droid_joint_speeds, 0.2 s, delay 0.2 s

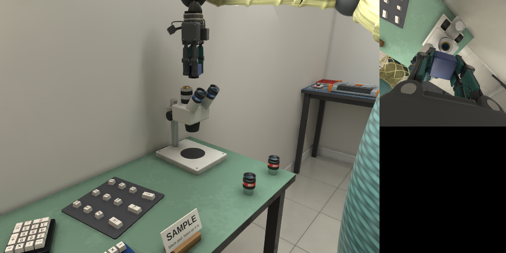R joints 121 29 73 89 -63 -89 -160, 776 -59 335, 1 1 -100, 59 -81 0, 43. Torso joints 514. Camera 41 452 465, 78 -52 -35, -56 -83 -2

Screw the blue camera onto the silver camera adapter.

[-0.10, -0.06, 0.00, -0.07, -0.07, 0.05, -0.01, 0.74, -0.003]
